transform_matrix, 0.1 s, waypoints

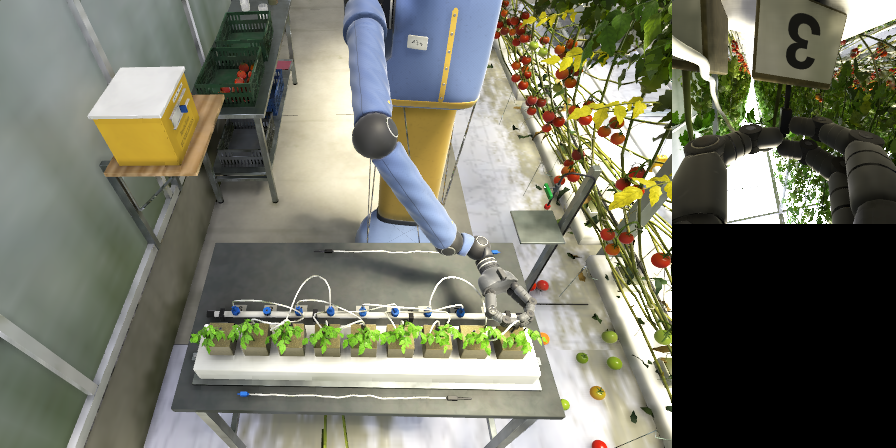R 919 293 990, 92 38 -3, -38 92 -8, 0, tips 0 -13 157, 15 14 160, -15 3 159. Base. Camera 1507 -83 2056, -63 -13 -77, -15 99 -4
matrix: 0.004 -0.382 0.924 0.919 -0.082 0.921 0.381 0.293 -0.997 -0.077 -0.028 0.990; gripper: 0.000; thumb: 0.000 -0.013 0.157; index: 0.015 0.014 0.160; middle: -0.015 0.003 0.159
base: 0.000 0.000 0.000

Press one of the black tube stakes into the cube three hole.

matrix: 0.015 -0.383 0.923 0.918 -0.079 0.920 0.383 0.291 -0.997 -0.079 -0.016 0.949; thumb: 0.000 0.011 0.140; index: 0.015 -0.008 0.147; middle: -0.015 -0.016 0.146
base: 0.000 0.001 0.001
